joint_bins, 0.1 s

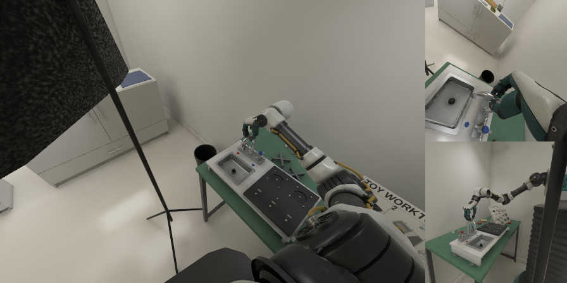R joints 11 54 95 56 -67 0, 482 -492 1029, -1 1 -100, 100 8 -1, 11, tips 15 33 124, 22 59 126, 4 59 125, -10 42 56, -22 41 51. Torso joints 463. Base. Head -30 44. Camera 62 -47 1569, 62 -36 -70, -50 -87 0

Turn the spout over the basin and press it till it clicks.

129 129 125 135 128 119 0 128 128 128 128 128 128 128 128 128 128 128 128 128 128 128 128 128 128 128 128 128
